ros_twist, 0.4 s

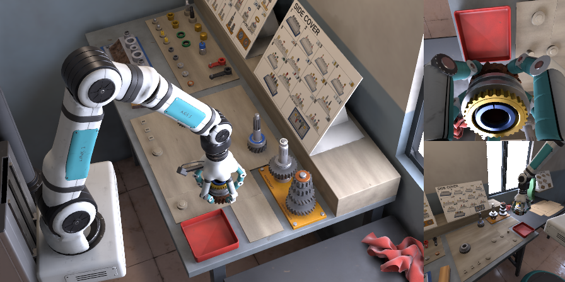R 442 143 984, 1 0 -100, 74 68 1, 68, tips 0 -41 146, 40 -13 146, 25 35 146, -25 33 146, -38 -12 146. Base. Camera 295 -975 2407, 8 67 -74, 98 -18 -6

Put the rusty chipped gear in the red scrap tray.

twist: {linear: {x: -0.110, y: -0.068, z: -0.149}, angular: {x: 0.00, y: 0.00, z: 0.00}}
gripper: {position: 0.053}
thumb: {thumb_x: 0.000, thumb_y: 0.000, thumb_z: 0.000}
index: {index_x: 0.000, index_y: 0.000, index_z: 0.000}
middle: {middle_x: 0.000, middle_y: 0.000, middle_z: 0.000}
ring: {ring_x: 0.000, ring_y: 0.000, ring_z: 0.000}
little: {little_x: 0.000, little_y: 0.000, little_z: 0.000}
cmd_vel: {linear: {x: 0.000, y: 0.000}, angular: {z: 0.000}}
